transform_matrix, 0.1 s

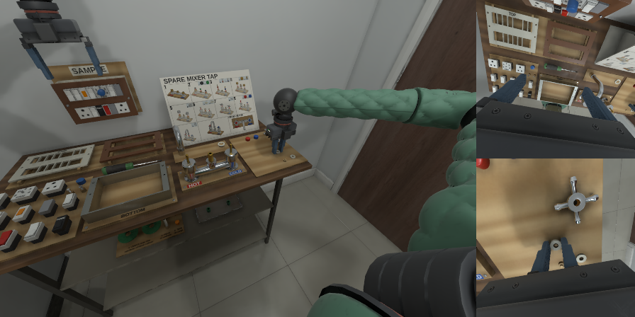R 624 -424 866, 0 0 -100, 1 -100 0, 22. L 828 185 1176, 0 0 -100, 0 -100 0, 110. Base. Head -23 38. Camera 141 -36 1294, 72 -31 -62, -39 -92 0
right matrix: 1.000 0.015 0.003 0.624 0.015 -1.000 -0.002 -0.424 0.003 0.002 -1.000 0.866; gripper: 0.022
left matrix: 1.000 0.000 -0.003 0.828 0.000 -1.000 0.002 0.185 -0.003 -0.002 -1.000 1.176; gripper: 0.110
base: 0.000 0.000 0.000
head: -0.402 0.663

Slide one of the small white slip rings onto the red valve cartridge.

right matrix: 1.000 0.015 0.004 0.624 0.015 -1.000 -0.002 -0.424 0.004 0.002 -1.000 0.866; gripper: 0.017
left matrix: 1.000 0.000 -0.002 0.827 0.000 -1.000 0.001 0.185 -0.002 -0.001 -1.000 1.176
